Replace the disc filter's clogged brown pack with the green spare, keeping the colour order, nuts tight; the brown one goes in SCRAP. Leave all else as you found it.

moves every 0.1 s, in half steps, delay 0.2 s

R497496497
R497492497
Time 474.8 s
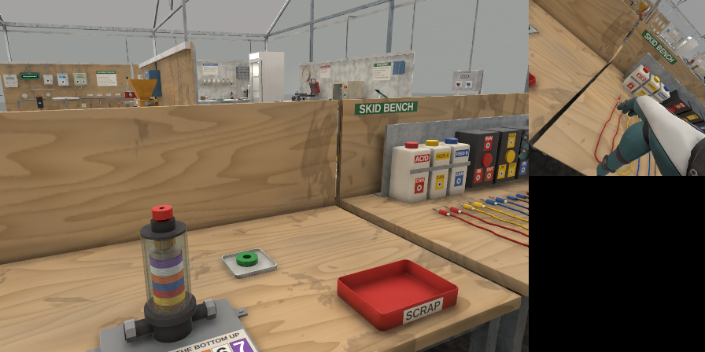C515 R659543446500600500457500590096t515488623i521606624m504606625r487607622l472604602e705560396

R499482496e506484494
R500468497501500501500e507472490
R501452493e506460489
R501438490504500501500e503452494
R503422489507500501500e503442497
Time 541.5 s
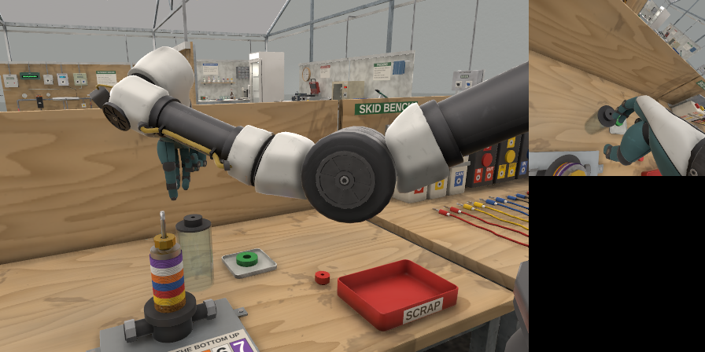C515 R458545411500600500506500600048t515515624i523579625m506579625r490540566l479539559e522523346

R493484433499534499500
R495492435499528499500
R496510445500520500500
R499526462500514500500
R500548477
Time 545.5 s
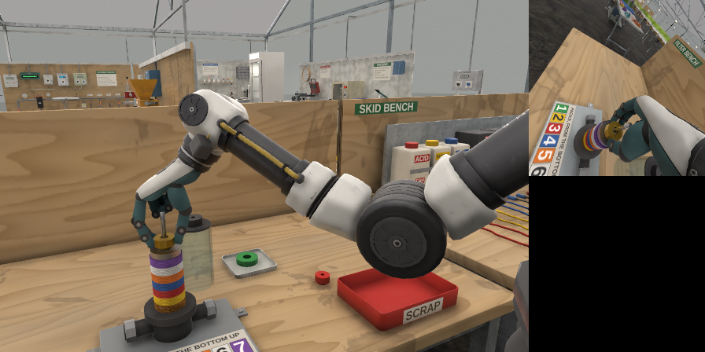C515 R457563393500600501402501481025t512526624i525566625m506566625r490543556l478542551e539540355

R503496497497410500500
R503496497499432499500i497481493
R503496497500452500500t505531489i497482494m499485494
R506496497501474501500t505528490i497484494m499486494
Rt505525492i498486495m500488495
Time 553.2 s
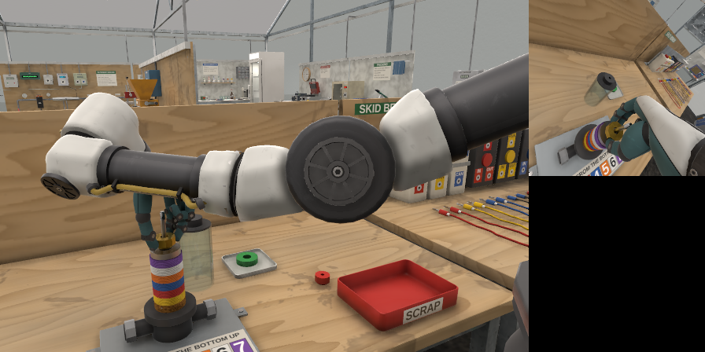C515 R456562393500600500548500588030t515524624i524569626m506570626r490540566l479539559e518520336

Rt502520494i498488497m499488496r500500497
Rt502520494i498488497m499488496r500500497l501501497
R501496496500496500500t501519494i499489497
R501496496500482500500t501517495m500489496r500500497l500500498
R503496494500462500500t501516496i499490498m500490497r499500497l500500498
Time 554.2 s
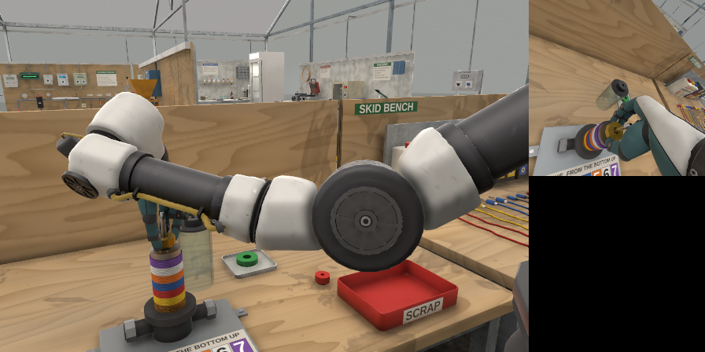C515 R456562393500600499499501600026t516526624i524567626m506568625r490540558l479540552e527536332

R504496499501386501500t498511497
R504496499501386501500t498512497r500502499
R504496499500386500500
R503496500500386500500
R503496500500386500500t498510497
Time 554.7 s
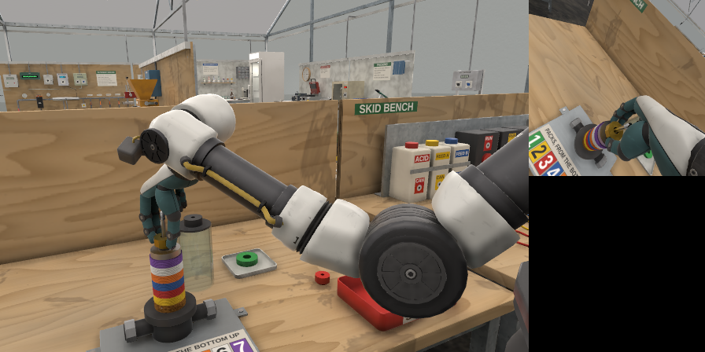C515 R457562392500600500415500553027t516526624i524567626m506568626r490542556l478541551e539545341

R503496500500384500500i499493498
R503496500500386500500
R501496501499396501500t498512497i499493498
R501496501499408501500
R501494501499428501500t499505499i499497499m500497499
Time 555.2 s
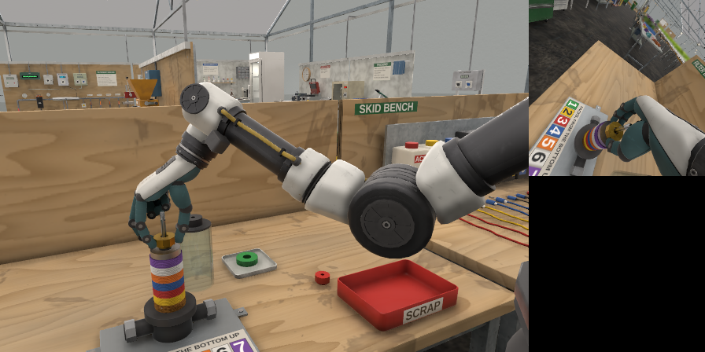C515 R457562393501600501410501456027t516525624i524567625m506568626r490543556l478542551e536533360

R501496501500450500500t500499500i500501500m500501500
R501496501500484500500t500497500i500503500m500503500
R503496500500516500500t499495500i500504500m500505500
R504496499500548500500t499494500i500507500m500507500r500500503l500499501
R504494496500570500500t499496500i499507500m500505500r500499504l500498505
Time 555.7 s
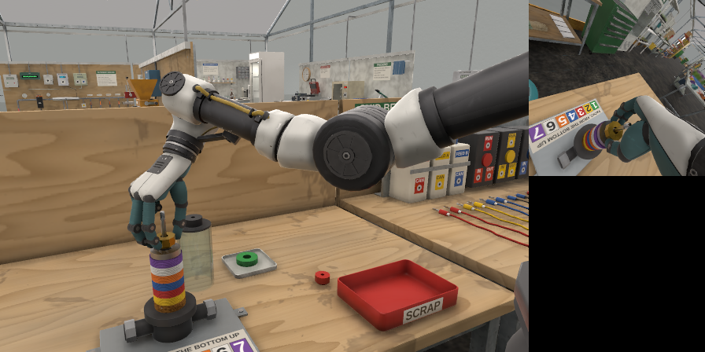C515 R457562393500600500437500422032t516523624i524570625m506570626r490543556l478542551e531522364

R503496494500586500500r500498507l500499504
R500496494500600500500i500501500
R500496494500608500500i500498500r499501503l500500502
R500496494500612500500i500498500m501499500r500500502
R499496496500614500500r500500502
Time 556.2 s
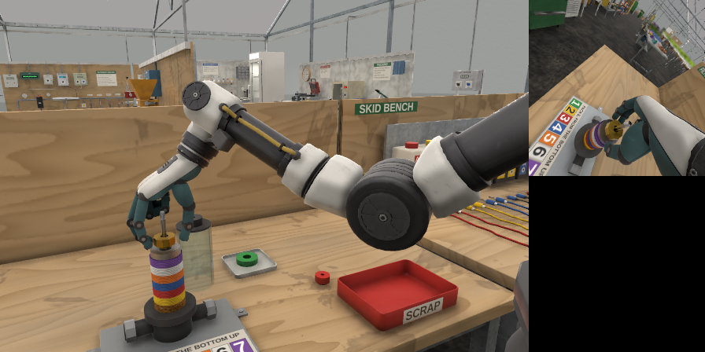C515 R457562393500600500401500484043t515518624i524577625m506576626r490541563l478540556e540542353

R499496496500616500500l501500502
R499498496501612499500r500499501
R499498496501612499500r500499501
R497496497501612499500l500500501
R497496497501610499500l500499501
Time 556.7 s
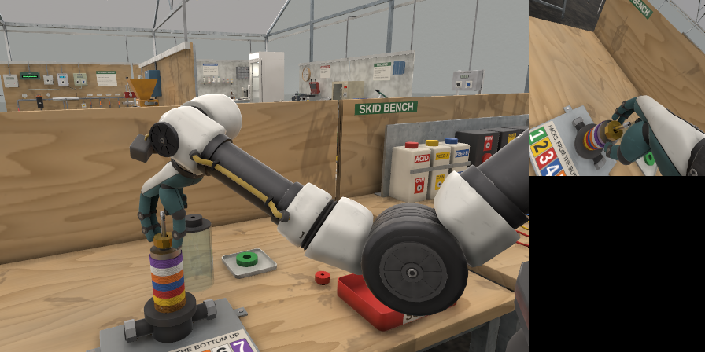C515 R457562393499600499436500577042t515518624i524575625m507575626r490540565l479540558e534543333

R497496497503604497500t500504500i500495500m500494500
R500496497501596499500
R500494497500584500500t500504500i500495500m500494500
R500494497500564500500t500504500i500495500m500499499
R501494496500538500500
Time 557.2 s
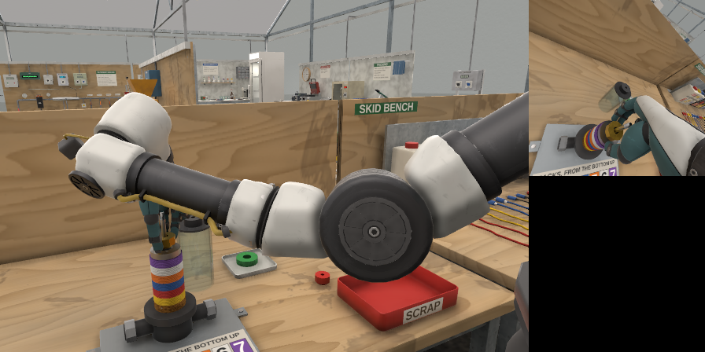C515 R456562393499600500524500597035t515521624i524571625m507571626r490540566l479539559e521527334

R501496496500502500500t500504500i500499500
R501496496500470500500t500506499i499496499m499495499
R501496496500438500500t501516496i499490497m499490497r500500497l501501498
R503496497500416500500t502525492i498485496m499486496
R503496497500402500500t502523493m500488496r500500497l501500497
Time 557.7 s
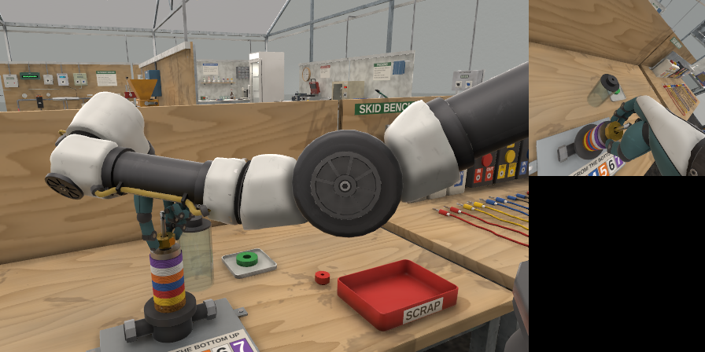C515 R456562393500600500531500595029t515525624i524569626m506569625r490540566l479539559e522529334

R503496497500396500500t502525492i498485496m500488496r500500497l500500498
R503496497500392500500t501524492m500489496r500500497l500500498
R503496497501388501500t501522493i498486496m500490496r500500497l500500498
R503496497501386501500t500520494i498487496m500491497r500500497l500501498
R503496497500384500500t500518494i499488496l500501498
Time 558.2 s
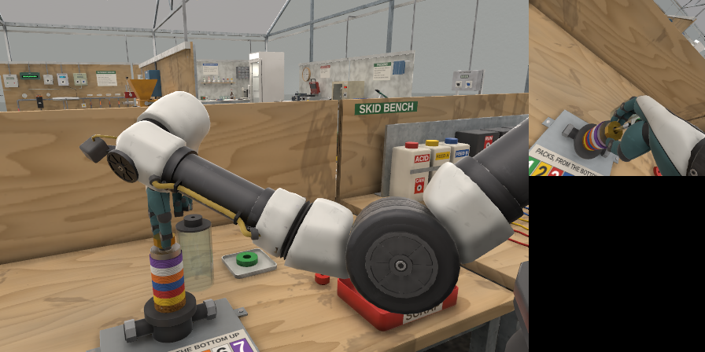C515 R457562393500600500444501583027t516526624i524568626m506568625r490540561l479540555e535543334

R501496499500386500500t500517495m500492497r500501498l500501498
R501496499500386500500t500516495i499489497r500501498l500501498
R501496499499386499500l500501498
R503496500499386499500t501518495i498489497r499501499
R503496500497396500500t501520494i498488497m500491497
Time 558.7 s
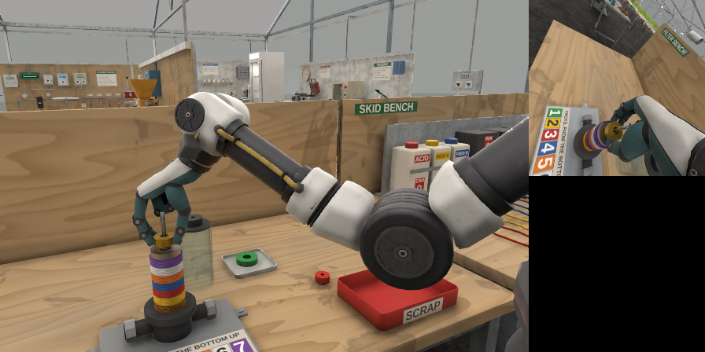C515 R457562393500600501400500494027t515525624i524568625m506568625r490541557l478541552e539540354

R503496500497408500500t501519494i498489497m500492497
R503496500497428500500t500508498i499495499m500497499
R501496499500450500500t500499500i500501500m500501500r501500500
R503496497500484500500t499497500i500503500m500503500
R504496499500516500500t499495500i500504500m500505500
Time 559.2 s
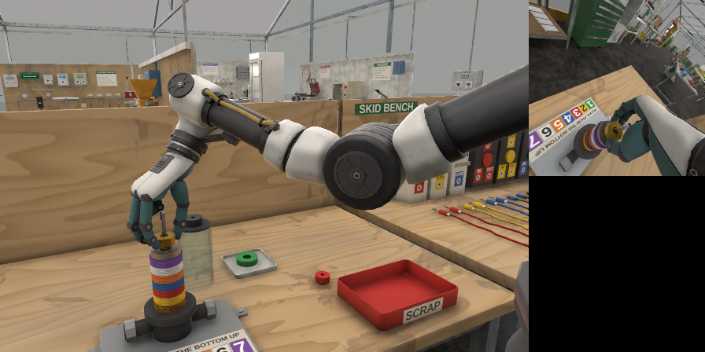C515 R457562393500600500435500424028t516525624i524568625m506568625r490541557l478542551e530521364

R506496497500548500500t499494500i500506500m500506500r500499504l500499503
R504496496500570500500t500496500i500504500
R503496494499586499500l501497504
R500496494500600500500t500500501r499500505l501499504
R500498494500610500500l500499504
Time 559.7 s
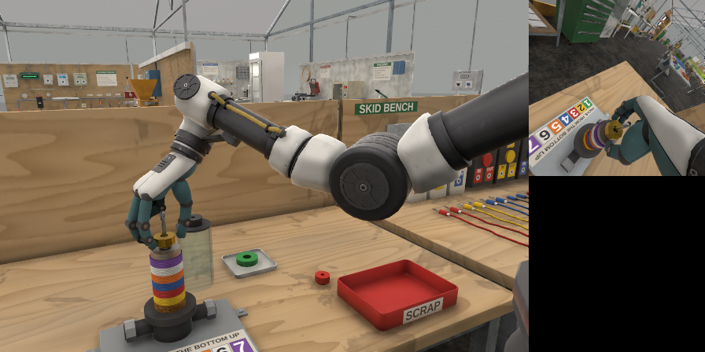C515 R457562393500600500414500449041t515519624i524575625m506575625r491540560l478541554e538535360

R500498494500614500500
R499496496500614500500r500500502l500500502
R499496496501614499500
R500498497501612499500
R499496496501614499500
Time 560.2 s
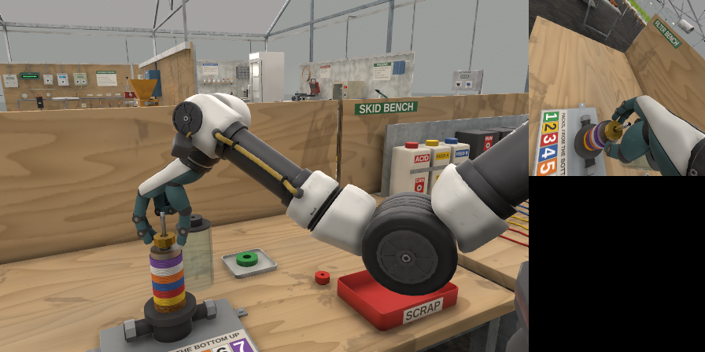C515 R457562393500600499407500536041t515519625i524575625m506575625r490540565l478539559e539545343

R499496496501612499500
R497496497501610499500
R497496497501604499500t500506500i500495500m500496501
R500496497501596499500
R500496497501584499500t500506500i500495500m500495500
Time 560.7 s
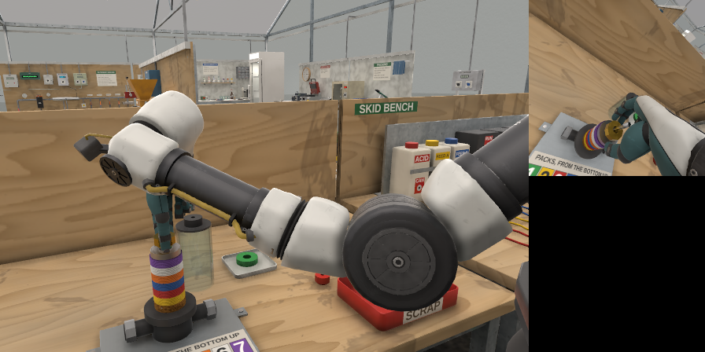C515 R457562393499600500490500600041t515519625i524575625m506575625r490540566l478539559e526535332

R500496497500564500500t500504500i500495500m500494500
R501494499500542500500t500508498i499496499m500496499
R503496497500520500500t501517495i499493498m500492497r500500497l501500498
R503496497500506500500t502521493i499491497m500490495
Rm500491496r500500497l501501497
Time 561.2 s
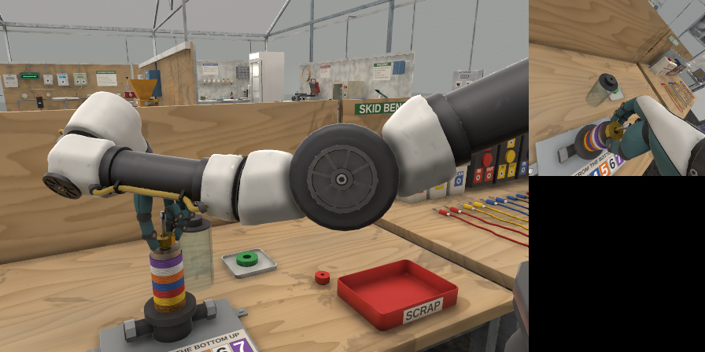C515 R456562393500600500548500588028t515526625i524568625m506570626r490540565l478539559e517520336

R503494497t502522493i498490497m499489496r500500497
R503494497500496500500t502524492m499488496l501500498
R503494497500482500500i498489497r500500497l500500498
R503494497500462500500i499490497m500489496l500500498
R504494496500436500500t501523492r500501497l500500498
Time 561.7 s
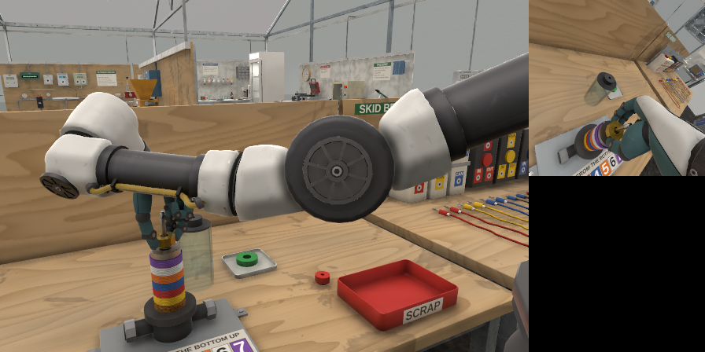C515 R456562393500600500546500589026t515527624i524568625m506569625r490540561l479540555e518520336

R503494497500416500500
R503494497500402500500t500521493m500490496r500501498l500501498
R504494499501394501500
R504494499501390501500
R504494499501388501500t499520494i498491498r499501499l500501499
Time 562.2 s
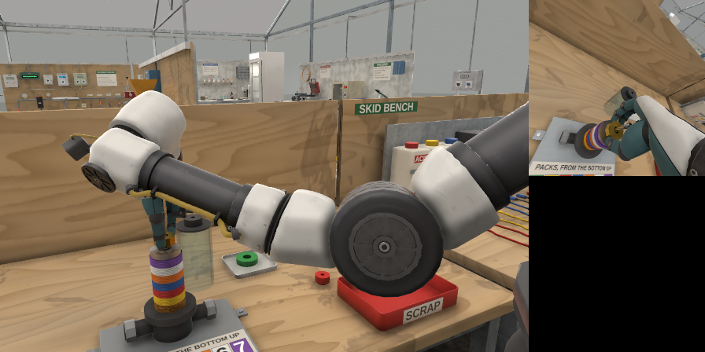C515 R457562392500600499471501596026t517527624i524568625m506569625r490541557l478541552e530539332

R503494500501386501500
R503494500501386501500
R503494500500384500500t498520494i499490498r500501499
R500494500500386500500
R500494500500386500500
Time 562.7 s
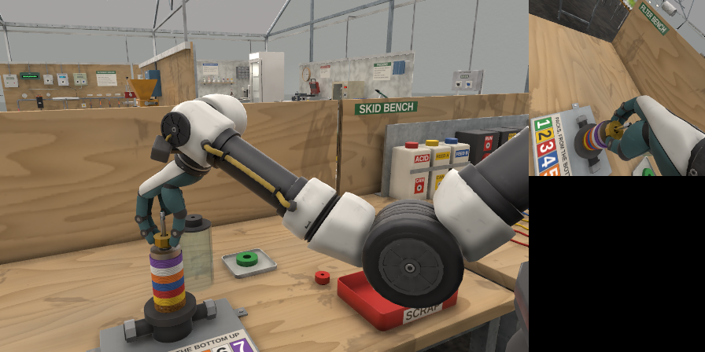C515 R457562392500600500406500535026t517528624i524569625m506569625r490542556l478542551e539545341

R500494500499388501500t498519494m500490497r500501500
R500494500497396500500t498518494i498492498m500491497
R500494500497406500500t498515496i499493499m500493498
R500494500499428501500t499506498i500497499m500497499
R500494500499450501500t500499500i500501500m500501500r500499500
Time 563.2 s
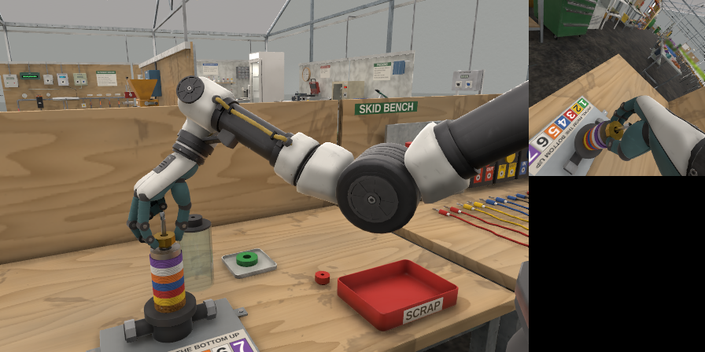C515 R457562393501600500424501435027t516527624i524568625m507569625r490543556l478542551e533528362

R500494497500484500500t500497500i500503500m500503500
R501494496500518500500t499496500i500504500m500504500
R503496497500548500500t499493500i499506500m500506500r500498502l501498502
R504496496500570500500t499494500i499504500m500503500r500498506l501497503
R503498494500586500500t499496500r500499505l500498505
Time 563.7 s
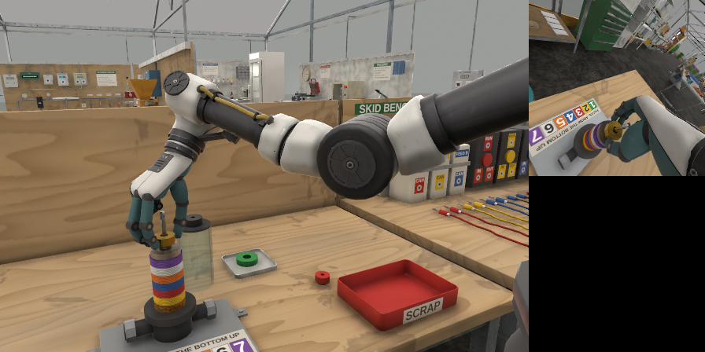C515 R457562393500600500427500432037t516522624i524573625m507574625r490542556l478541551e533526363

R501498493500600500500t499499500r500500503
R500496494500610500500r500500502l500500503
R499496496500612500500r500500502
R499496496500612500500r500500502l501500502
R499496496500612500500r500500502
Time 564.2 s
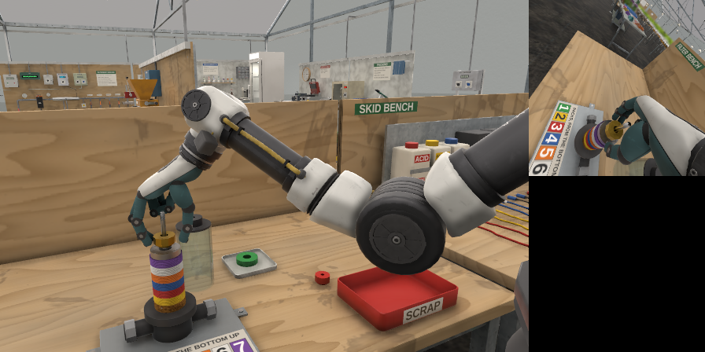C515 R457562393500600499401500516042t515518624i524575625m507575625r490540563l478539557e540544348

R499496496501614499500r500500502l501500502
R499496496501614499500r500500502
R499496496501612499500l500500501
R497498497501610499500
R497496497503606497500t500505500i500495500m500495500
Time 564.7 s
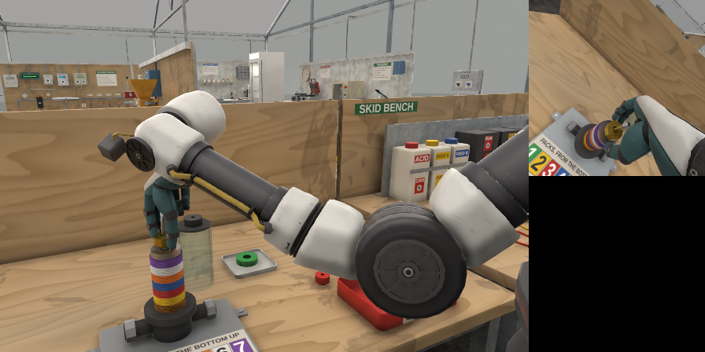C515 R457562392499600499462501593042t515518624i524575625m507575625r490540566l479539559e532541332

R499494499501596499500
R500494497500582500500i500495500m500495500
R501496499500564500500t500504500i500495500m499500500
R503496497500538500500m500501500
R501496496500502500500t500499500i500499500m500499500
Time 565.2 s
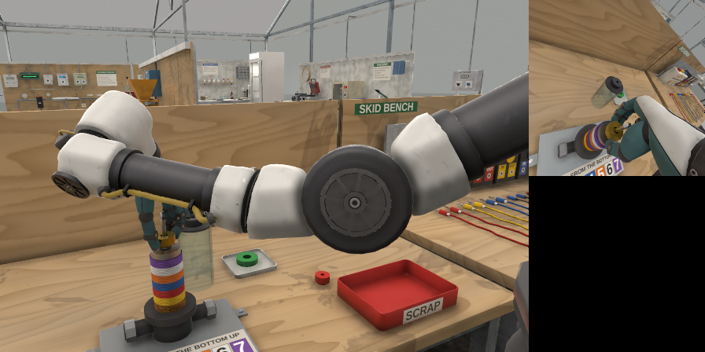C515 R456562393500600500540500592032t515523624i524569625m506571625r490540566l479539560e519523335

R501496496500468500500t501510498i499495499m500494499r500500499l500500499
R503496497500438500500t502519495i499491497m499490497r500500497l501500497
R503496497500418500500t502520495i499489497m500491497
R503496497500404500500t501517495i499490497r500500497l501501497
R503496497500394500500t500518495i499489497m500491497r500500497l501501497
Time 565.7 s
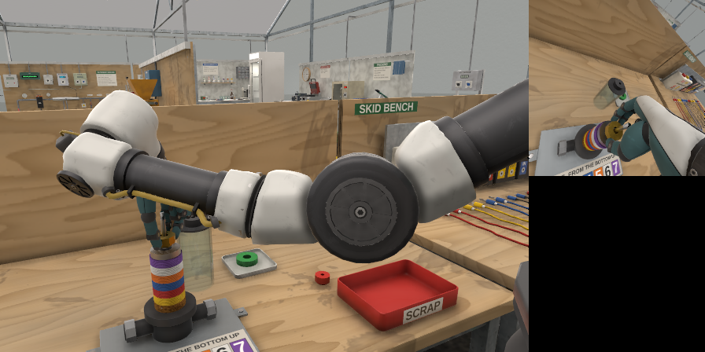C515 R457562393500600500516500599028t516526624i524568625m506568625r490540564l479539558e522529334

R503496497501390501500t500519494i498488497
R501496499501388501500t501522493i498486496m499489496r500500497l500500498
R501496499501386499500t501524492i498485496m500488496l500500498
R501496499501386499500t501525492m500488496r500501497l500500498
R501496499500388500500l500501498
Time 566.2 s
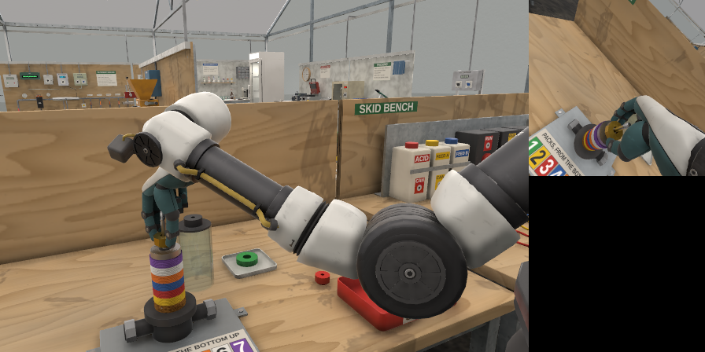C515 R457562393500600500427500569027t516526624i524568625m506568625r490540559l479540554e535543335

R501496499499388501500t501523492i498486496m500489496
R501496499499386501500t501522493i498487496m500490496r499501499
R501496499499388499500t501520494i498488497m500491497l500501499
R501496499499398499500t500519494i499489497m500492497r500501499
R501496499499408499500t500516496i499491498m500493498r500501499
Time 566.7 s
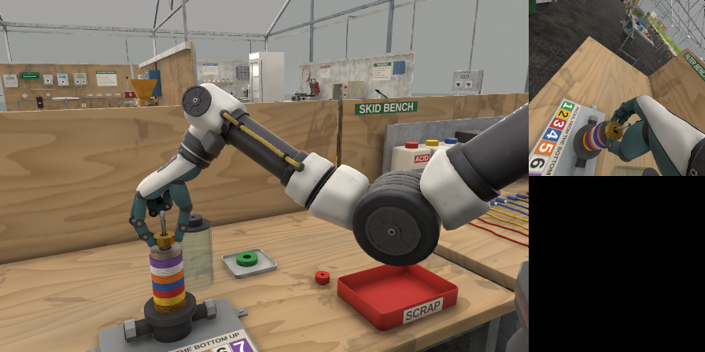C515 R457562393500600501407500464027t515526624i524568625m506568625r490542557l478541551e538536358

R501496499500428500500t500507498i499496499m500497499
R501496499500450500500t500499500i500501500m500501500r500499501l500499501
R503496497500484500500t499497500i500503500m500503500r500499501
R504496499499516499500t499496500i500504500m500505500
R506496497500548500500t500494500i500506500m500506500r500500503l500500502
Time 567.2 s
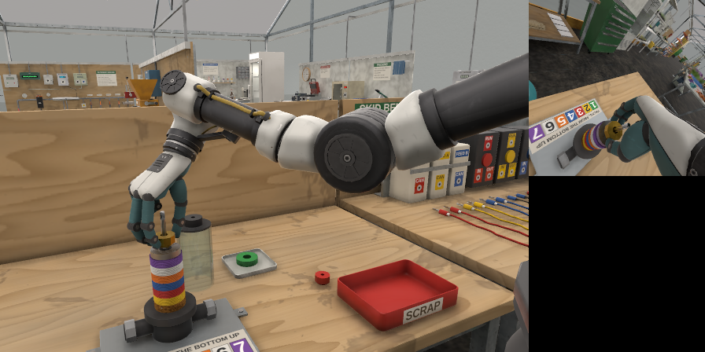C515 R456561393500600501439500421031t516524624i524570625m507569625r490541557l478541552e529520364

R504496496500570500500t500496500i500504500r500499504l501498503
R503498494500586500500l501499505
R500496494500600500500r500499505
R500496494500610500500r500500504l500500503
R500496494500614500500r500501503
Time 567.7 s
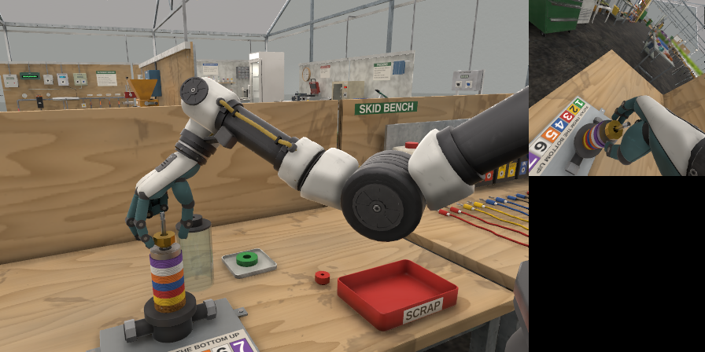C515 R457562393500600500403500475041t515519624i524575625m507575625r490540562l479539557e539538356

R499498496500612500500r500500502l500500502
R499498496500614500500
R500498497501614499500
R500496497503614497500
R499496496503612497500
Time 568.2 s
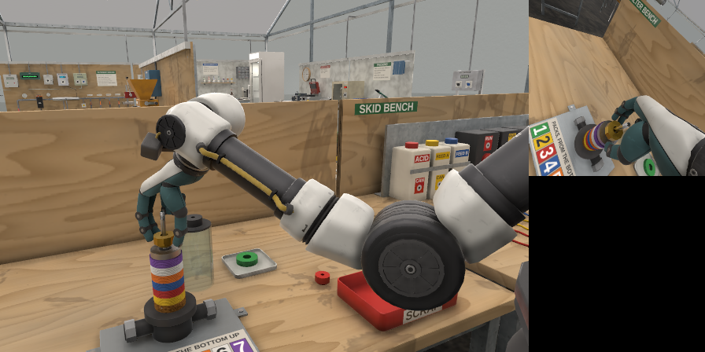C515 R457562393499600499429500570041t515519624i524575625m507575625r490540566l478539559e536544336

R497496494501610499500
R497496497501604499500t500504500i500495500m500496500
R499496499501596499500
R500496497500584500500t500504500i500495500m500496500
R500496497500564500500t500503500i500495500m500496500
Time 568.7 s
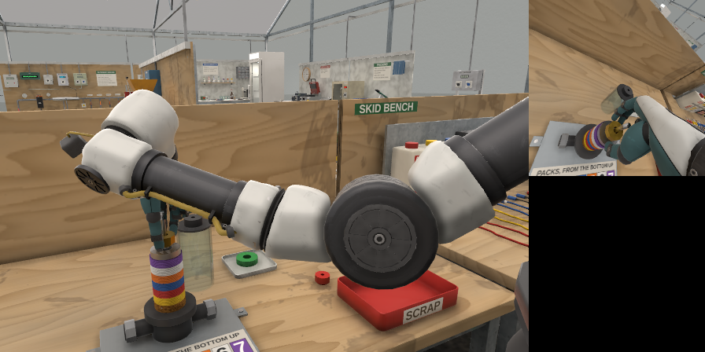C515 R456562393500600500508500600037t515520624i524572625m507573625r490540566l478539559e526534332

R503494497500540500500t500503500m500496500
R503496497500520500500t500503500i499500500m500501500
Rt500503501m500501500
R503496494t500506499i499494499m499496499
Rt501516496i499488497m499490497r500500498l501500498
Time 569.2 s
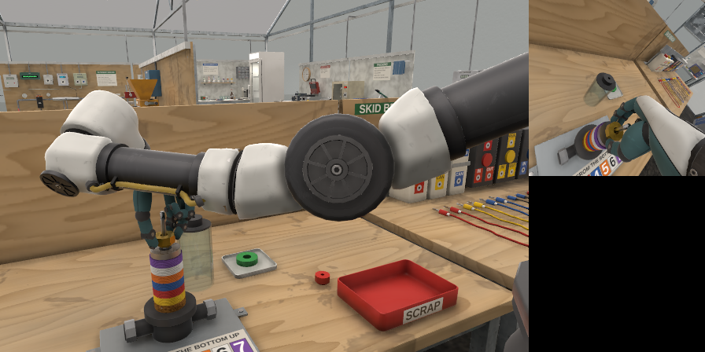C515 R456562393500600500549500587031t515524624i524569626m507571625r490540566l478539559e517519337

Rt502525491i498483495m499486495r500500497
R501496496500496500500t501521493i498485496m500488496l501500497
R501496496500482500500m500488496r500500497
R501496496500464500500t501520494r500500497l500500498
R501496496500440500500t500519495i498487497m500490497r500500497l500500498
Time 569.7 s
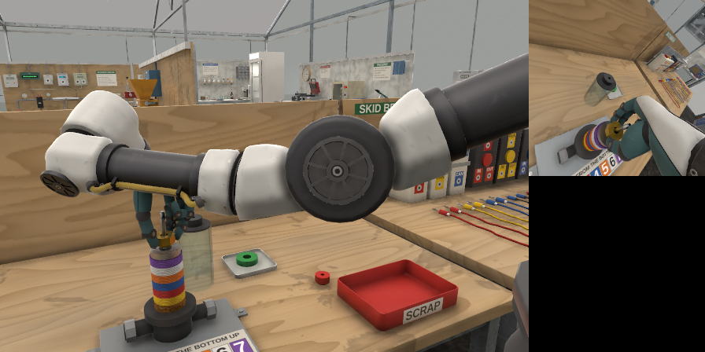C515 R456562393500600500544500590026t516526624i524567625m506569625r490540562l479539556e518522336

R503496494500420500500t500518495i498488497r500500497l500501498
R504496496500408500500t500516495i498489497m500491497l500501498
R503496497500400500500t499514496i498490497m500492497r500501498l500501498
R503496497501396501500t499512497i498491498m500493498l500501498
R504496496501394501500t498512497r499501498
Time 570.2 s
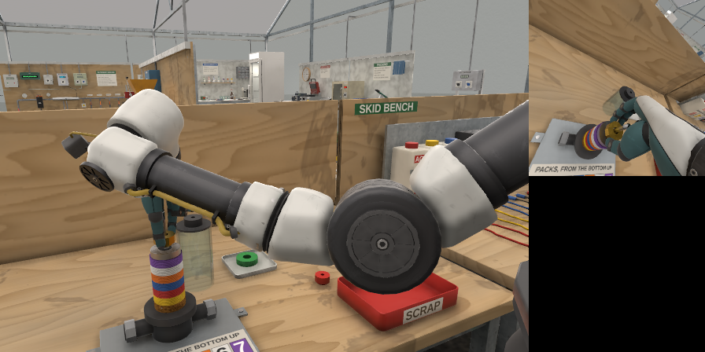C515 R456562393500600499475501597027t516526624i525567626m506568625r491540558l479540553e529538332

R504496499501394501500l500501499
R504496499500394500500r499501499l500501499
R504496499500396500500t498511497m500493498r500502499
R503496500500396500500m500494498
R503496500500396500500
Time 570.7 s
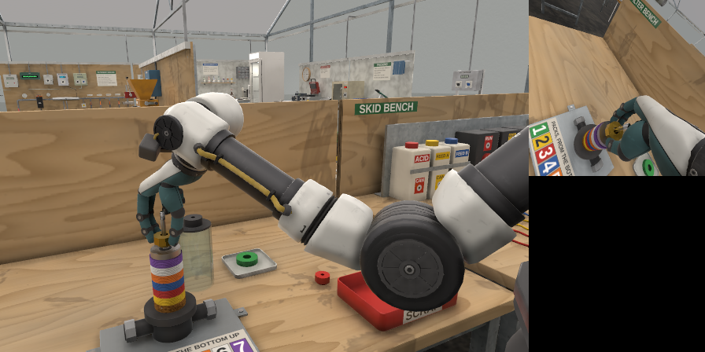C515 R457561393500600500407500536027t516526624i524567626m506569625r490542556l478542551e539544343

R503496500500398500500t499511498i499492498
R503496500500404500500
R503496500499416501500
R503496500499438501500
R503494500500460500500t500510497i498493498
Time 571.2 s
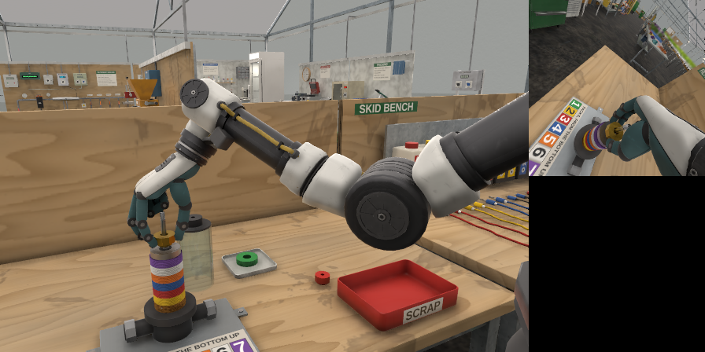C515 R457561393500600500412500452027t515525624i525566626m506569625r490543556l478542551e537534360

R503492500500480500500t500509498i498494498m500495499
R501490501
R501490501t500511497i499493498
R503488500t500513497i499491498m500493498
hold
